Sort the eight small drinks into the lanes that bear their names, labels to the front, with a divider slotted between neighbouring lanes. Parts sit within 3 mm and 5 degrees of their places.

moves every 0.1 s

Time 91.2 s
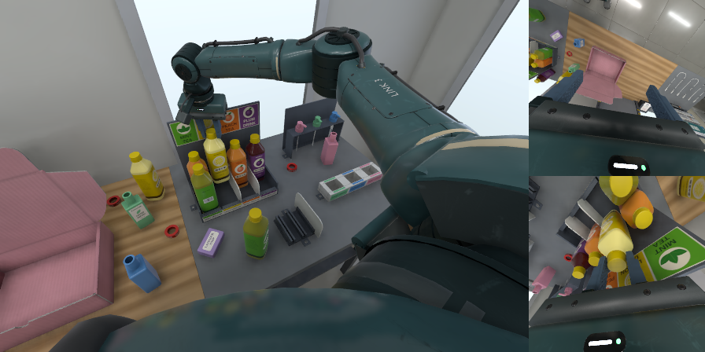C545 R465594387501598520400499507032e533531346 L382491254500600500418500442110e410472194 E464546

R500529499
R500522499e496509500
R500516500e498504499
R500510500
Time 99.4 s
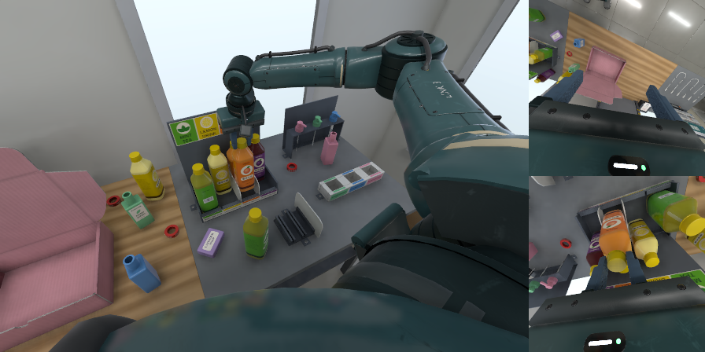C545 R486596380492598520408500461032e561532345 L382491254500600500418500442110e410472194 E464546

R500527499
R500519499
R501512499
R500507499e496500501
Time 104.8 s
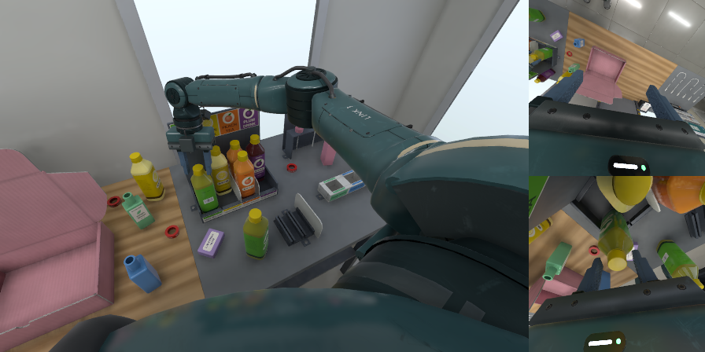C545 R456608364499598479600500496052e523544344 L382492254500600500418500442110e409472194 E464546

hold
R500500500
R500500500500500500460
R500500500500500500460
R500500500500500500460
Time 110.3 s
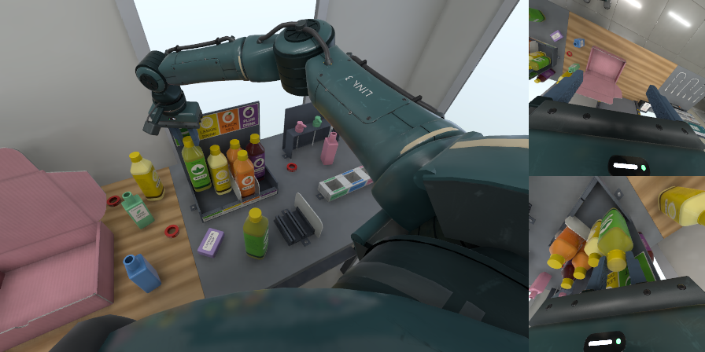C545 R450595379502598522400500507032e518527342 L382491254500600500418500442110e409472194 E464546

R499520502
R500524500
R500522499
R500515499e498506499
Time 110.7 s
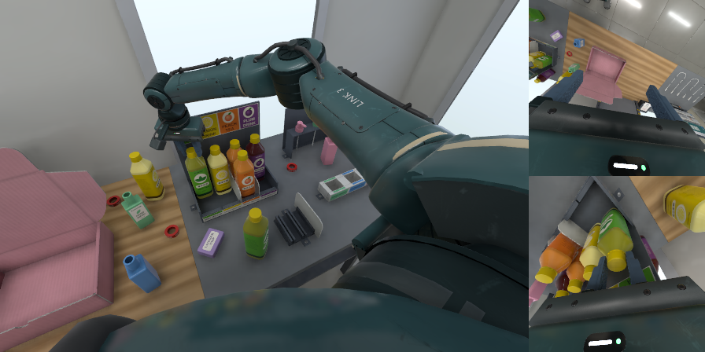C545 R450605380502597522400500508032e517533341 L382491254500600500418500442110e409472194 E464546

R500510499e498502499
R500506499
R500502500
hold
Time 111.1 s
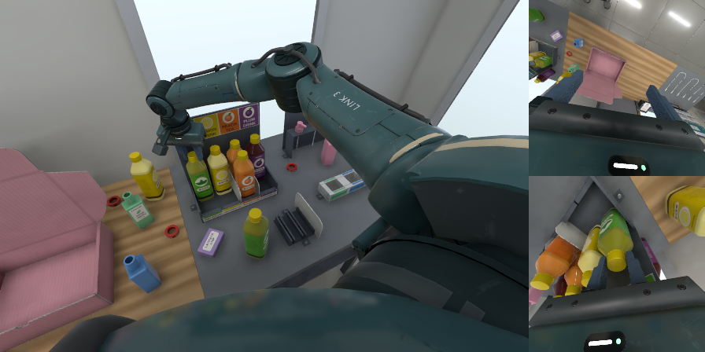C545 R450608380502598522400500508032e516534341 L382491254500600500418500442110e409472194 E464546

hold
R500500500500500501512
hold
hold
hold
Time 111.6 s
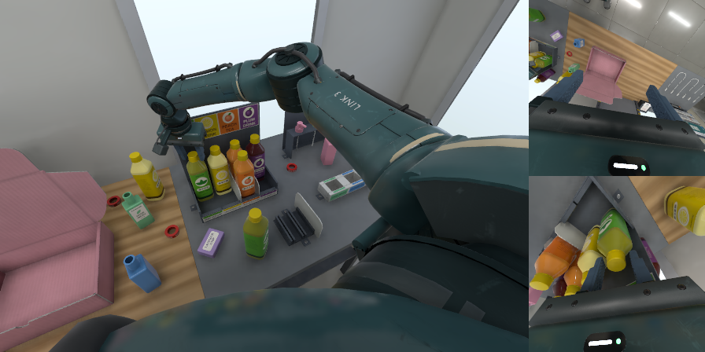C545 R449608380501598522400499508044e516534342 L382491254500600500418500442110e409472194 E464546

R501499500
R501491500
R501482499
R504475498500499500500
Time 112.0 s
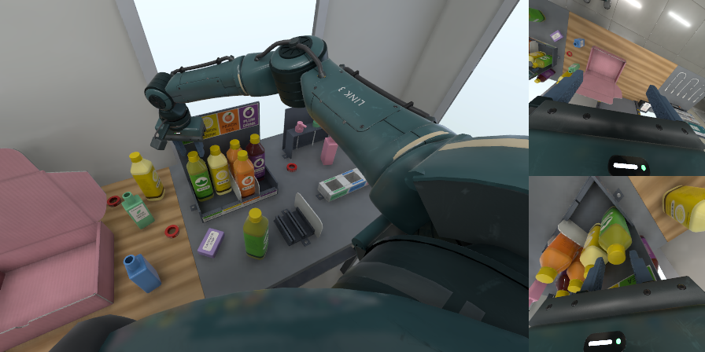C545 R450602380501598522400499508044e517532342 L382491254500600500418500442110e409472194 E464546

R510473496500498499500
R520485492500497499500
R530499488500495500500e536487508
R541511486500493500500
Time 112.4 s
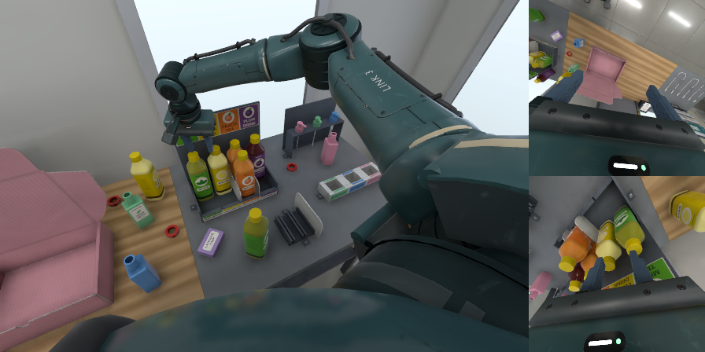C545 R458597376500597523400500503044e528526345 L382491254500600500418501442110e409472194 E464546

R549517482500492500500
R551520481500492500500
R551520480500492500500
R552521480500491499500e549505497
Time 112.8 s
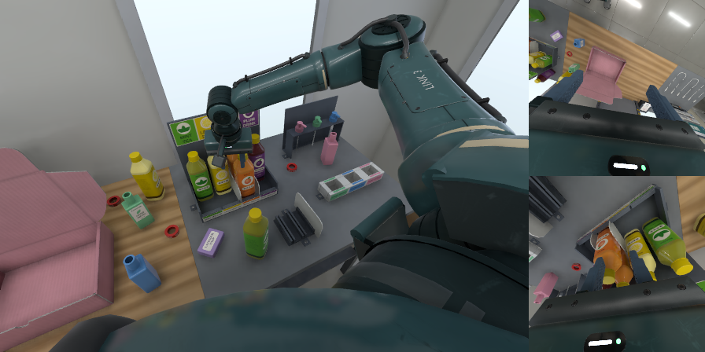C545 R480606368497597523400499490044e552526346 L382491254500600500418501442110e409472194 E464546

R551520480500491499500e548504493
R552521479500491500500e551511489
R552521479500491500500e555519484
R552521480500492500500e554520479
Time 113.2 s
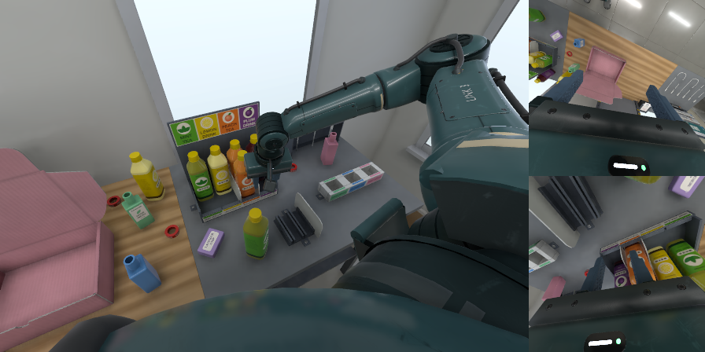C545 R503615359494597523403499477044e575531341 L382491254500600500418501442110e409472194 E464546

R552520480500492499500e553519474
R552520480500491499500e552515467
R551520481500492500500e547514461
R547518482500493500500
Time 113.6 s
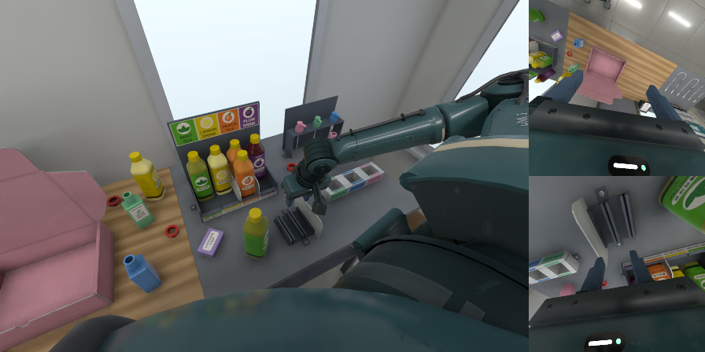C545 R528625349491597523407500463044e598538326 L382491254500600500418501442110e409472194 E464546

R542516485500493499500
R530512488500495500500
R519508493500497500500
R509504497
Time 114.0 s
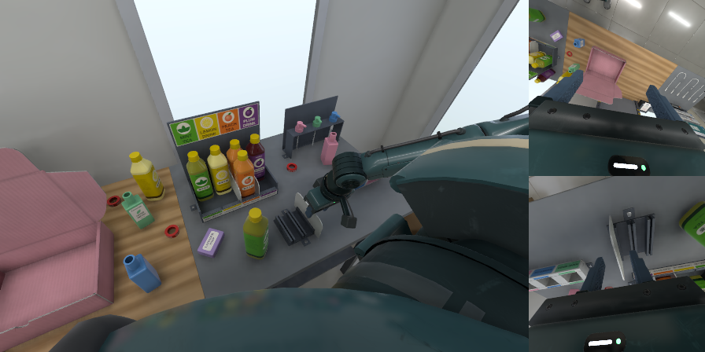C545 R540629344489597522410500457044e608539314 L382491254500600500418500442110e409472194 E464546

R503501499
hold
hold
R500506500500500500478
R499513500
